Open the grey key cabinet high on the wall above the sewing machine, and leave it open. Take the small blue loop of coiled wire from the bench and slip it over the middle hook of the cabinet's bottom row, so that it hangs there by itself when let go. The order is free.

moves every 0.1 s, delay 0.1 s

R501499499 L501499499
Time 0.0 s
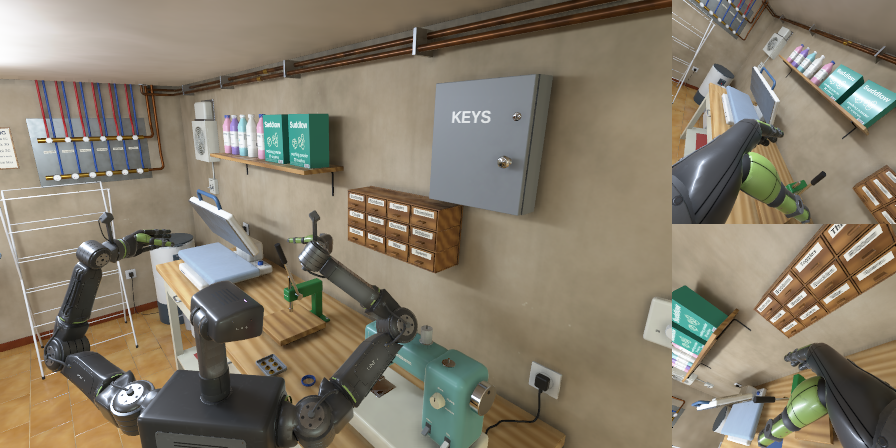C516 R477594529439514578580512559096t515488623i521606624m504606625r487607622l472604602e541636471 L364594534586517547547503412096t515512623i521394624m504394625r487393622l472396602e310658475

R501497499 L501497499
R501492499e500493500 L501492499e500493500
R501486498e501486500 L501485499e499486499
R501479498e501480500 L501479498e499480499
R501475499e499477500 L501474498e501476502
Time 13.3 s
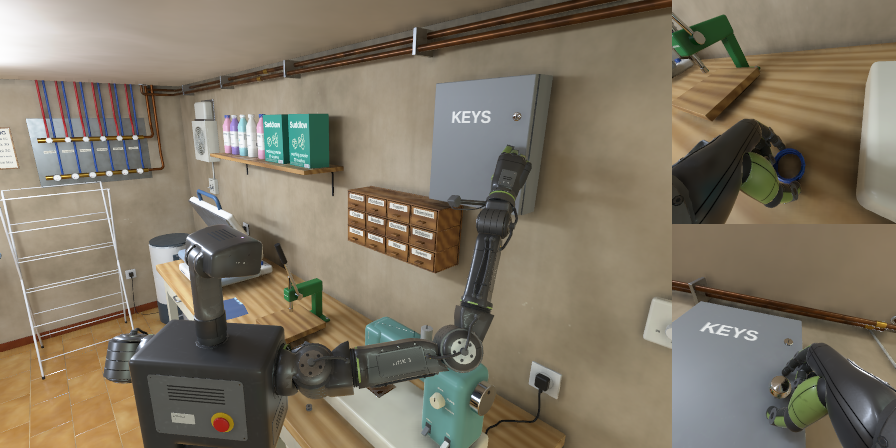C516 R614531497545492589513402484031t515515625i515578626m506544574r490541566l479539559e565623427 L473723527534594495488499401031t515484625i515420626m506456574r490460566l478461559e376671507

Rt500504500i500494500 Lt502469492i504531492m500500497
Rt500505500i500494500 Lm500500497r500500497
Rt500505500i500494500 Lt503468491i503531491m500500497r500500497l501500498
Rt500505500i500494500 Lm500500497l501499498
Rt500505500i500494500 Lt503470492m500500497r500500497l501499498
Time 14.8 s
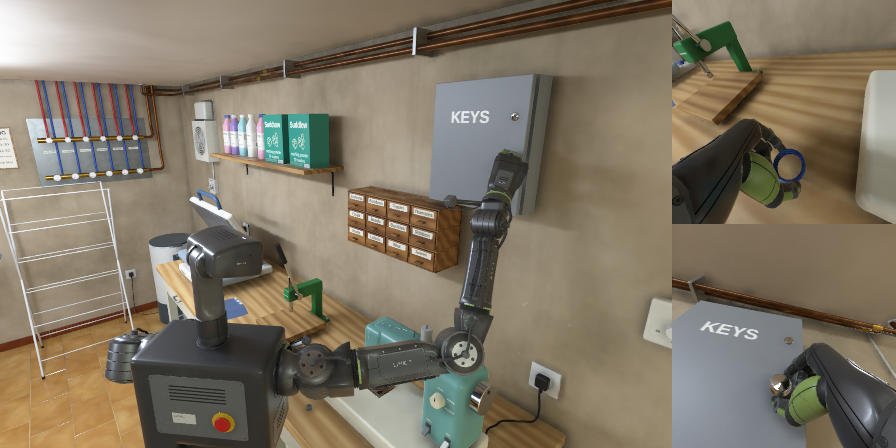C516 R611531495549492587513402484007t516530623i516561624m507544570r490541562l479540555e566624425 L472716527534594495489498401029t516483624i515424625m506455563r490458556l478459551e375667508

R458497483500512500500m500500497l500500498 L477450498499496500500e487477507
R453498484500513499500 L475450499500496500500t502476495i503524495e486476506
R452498488500513499500t503527490m500500497r500501497l500501498 L474451499500496500500e485475505
R452498491501514499500 L473452498499496500500e483474504
R451498495501514499500 L473452498499496499500e483474502
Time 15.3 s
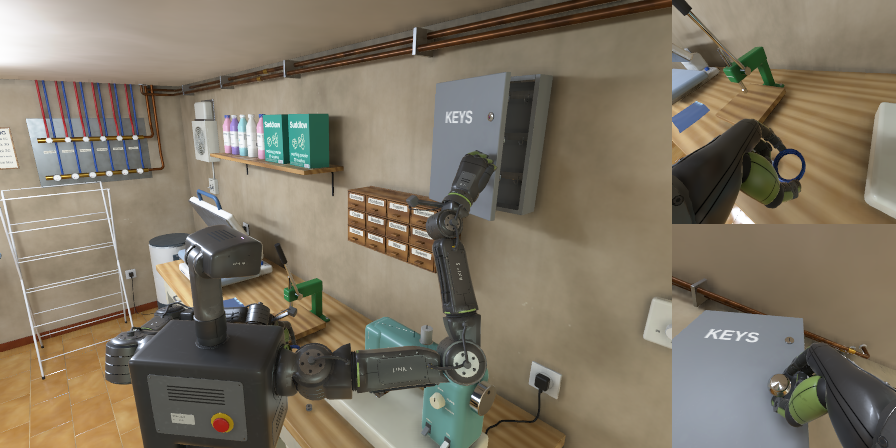C516 R591531487566492574509402482007t515530623i516559624m507544566r490541558l479540553e566627422 L460689526534594497496498400028t516483624i515424625m506455563r490457556l478458551e366654512

R450498499500514500500m500501498r499501499l500501499 L473452498500496499500t501477495i503523494e482474501
R450498502500514500500e494480529 L473452497500496499500
R450498506500514499500e491477532 L472452497500496499500
R452498510499514499500e487475537 L472452497500496499500
R452498514499514500500e482473541 L473452497500496499500t501475494i502524494
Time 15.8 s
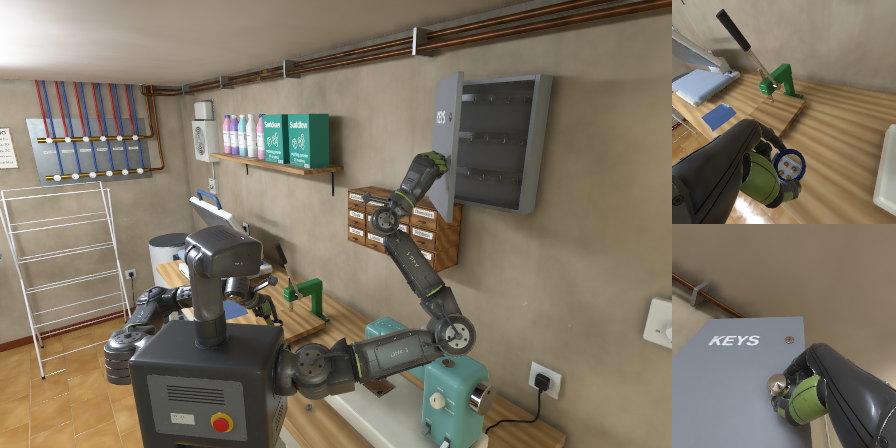C516 R565531487584491554503402479006t515530623i516558623m507545563r490542556l478542551e563617436 L445664526537593500504498400029t516483624i516424625m506455563r490457556l478458551e356640512

R453498518500514500500t504526490i504478490r500501499 L473451497500496499500e483468493
R455498521500514500500 L473452497500496499500e479464490
R457498525499514500500 L473451496501496498500e476458484
R459498528499514500500 L473452496501496498500e478464483
R462498531499514500500 L473453496501496498500e480470482
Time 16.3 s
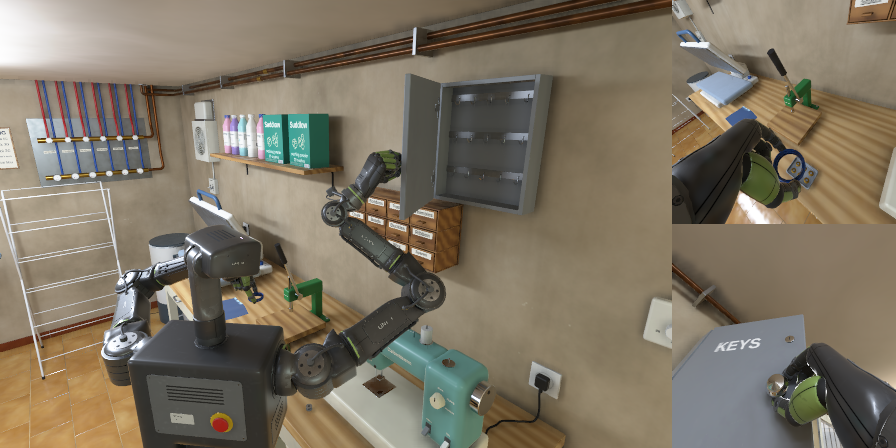C516 R542531496595491530498402479006t515530623i517557623m507545563r490543556l478542551e551603458 L431637524539592503512499401029t516483624i515424625m506455563r490457556l478458551e345622507

R465498534499514500500e462487537 L473452496501497497500e480472480
R469498535499513500500e461496539 L473451496501497497500e482476480
R476498530500511501500e465503535 L474453496501497497500t501476495i503523495e484476478
R485499522500508501500e473506526 L474453496502497497500e486479479
R493499512500504500500t503524491i503480491e484506515 L474452495502497497500e487481479
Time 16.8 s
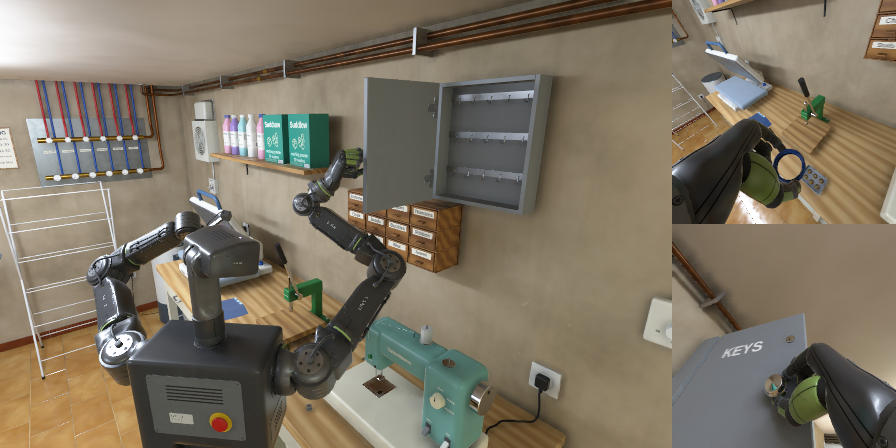C516 R524530513599491506492402480004t515531623i518556623m507545563r490543555l478542551e531598478 L416612523543590508518500402029t516483624i515424625m506455563r490457556l478458551e334607495

R499499503t503525490i503478490e494504507 L475453494502497496500e488482479
Rt503522492i503481492 L475452494503497495500e490484480
R503499497500500501500t504525490i504479490 L474453495503497495500e491484479
Rt504527490i504478489 L472455496502497495500e493486481
L473458496502498495500e496489487
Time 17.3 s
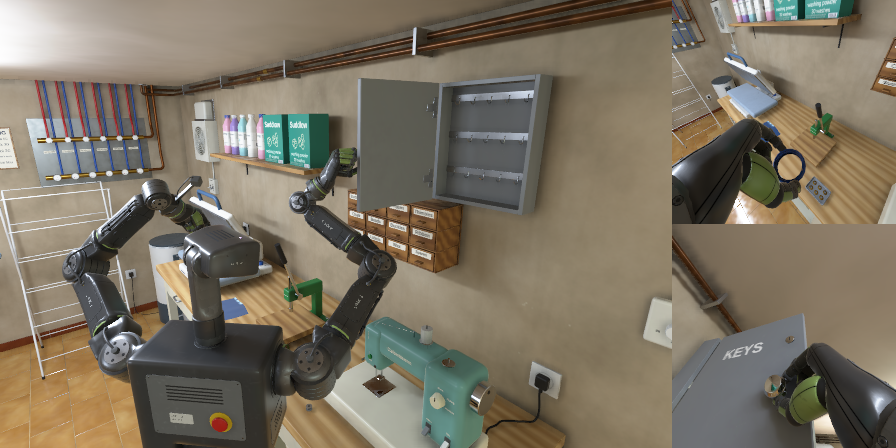C516 R522530516600490502491402481003t514532623i517555623m507545562r490543556l478542551e527600482 L402586522550585514524502403029t515483624i515424625m506455563r490457556l478458551e328597484

L478465497503498496500t502477495i502522495e497491489
L484475497502499497500e497492488
R502499499 L491485497501499498500e497495490
L498493498
Rt503523491i503480490
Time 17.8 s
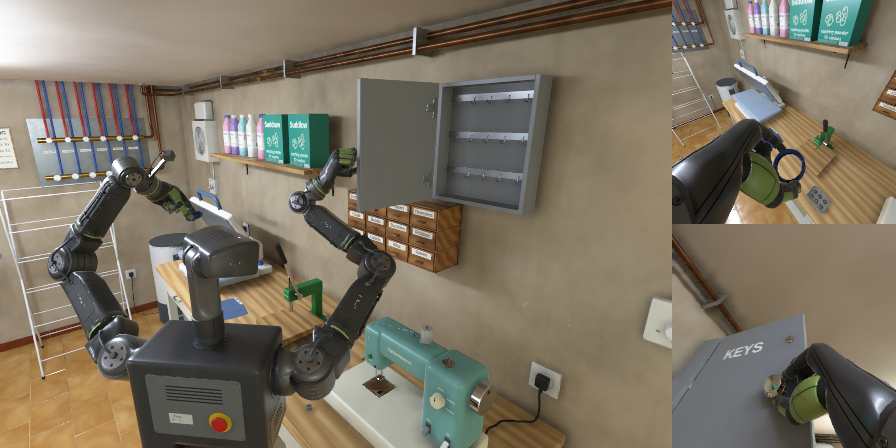C516 R521530516600491502491402481003t515532623i518555623m507545562r490543556l478542551e527600482 L391570521555581518527503404029t516483624i515424625m506455563r490457556l478458551e326592477

Rt502518494i501485494
Rt503520493i503482492
Rt504523491i504480491
Rt504526490i505477489
L503499498
L504499498
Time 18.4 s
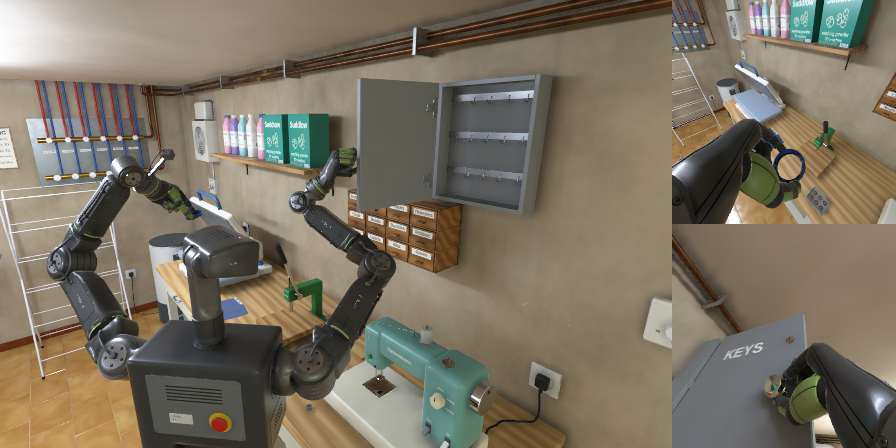C516 R521530517600490502491402481003t514532623i516555623m507545562r490543556l478542551e527600482 L391569521555581518527503404029t516483624i515424625m506455563r490457556l478458551e326592477

L503499498
hold
hold
R504500499t504524491i504480490m500500501r500500501 L501498498501500500500
R505501499500500502500t502508497i501497498m500500503r500499504l501498502e498504504 L501497498
Rt501484502i499521503m500497506r500498508l501498506e497506506
